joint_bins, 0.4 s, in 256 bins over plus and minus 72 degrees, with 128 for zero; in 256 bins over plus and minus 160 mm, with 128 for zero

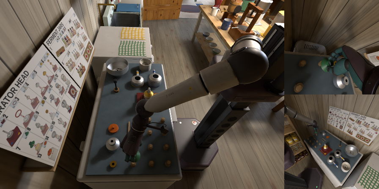R joints -53 72 -40 78 -74 -44 79, 569 371 121, 1 1 -100, 47 88 2, 20, tips 15 29 125, 23 65 125, 6 63 126, -9 40 59, -21 39 53. Torso joints 882. Base. Camera 562 585 801, -4 -64 -77, -100 1 4

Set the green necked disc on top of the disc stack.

127 113 121 156 135 125 118 13 128 130 128 129 127 128 128 127 128 128 129 126 128 129 127 128 128 128 128
